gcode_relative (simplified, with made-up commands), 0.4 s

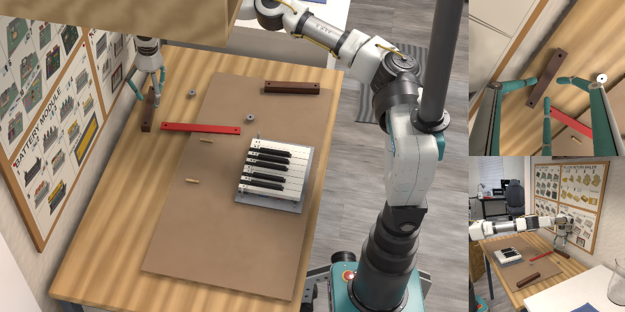R 739 -398 61, 6 -2 -100, -100 4 -6, 48, tips 0 -31 200, 26 15 199, -26 15 199. Base. Camera 419 1043 1513, 3 -64 -77, -100 -3 -1

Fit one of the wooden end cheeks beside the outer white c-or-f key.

G91 G1 X0.9 Y-0.3 Z-23.7 A0.0 B0.0 C0.0 S48.0
